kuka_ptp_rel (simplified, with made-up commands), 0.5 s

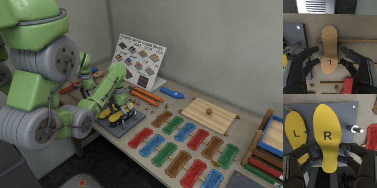R joints -22 -42 80 62 136 125 -112, 384 -77 54, 0 0 -100, 0 -100 0, 42, tips 18 -30 130, 18 28 130, -18 26 131, -18 -25 130. L joints -6 -25 36 102 120 148 36, 369 167 42, 0 0 -100, 0 100 0, 55, tips 19 35 146, 18 -35 146, -18 -36 146, -18 36 146. Torso joints 735. Base. Camera -74 -647 709, 59 55 -59, 67 -74 -1

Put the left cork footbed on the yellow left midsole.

R: PTP_REL {A1 -0.26, A2 0.52, A3 -2.80, A4 0.71, A5 1.64, A6 -3.03, A7 2.43}
R: GRIP(27.4)
L: PTP_REL {A1 0.38, A2 1.31, A3 -4.30, A4 1.31, A5 4.19, A6 -4.69, A7 3.99}
L: GRIP(55.0)
